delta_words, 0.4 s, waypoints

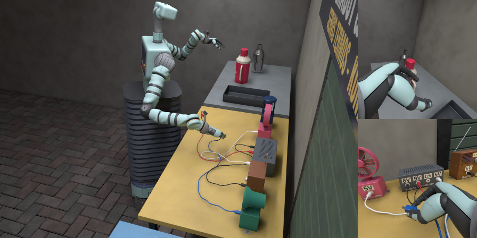R 255 950 1502, 60 62 50, 64 0 -77, 3, tips 14 26 104, 14 46 105, 6 37 53. L 319 683 2302, 71 53 -46, -54 0 -84, 32, tips 13 -9 104, 12 -70 105, 5 -37 62. Base. Camera 1033, 0 49 87, 100 -1 0

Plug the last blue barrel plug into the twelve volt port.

R right 16 down 6 near 57 cw 25 close 3t503519493i503482492m500500500 L right 0 open 1t500501500m500500500 B500500500
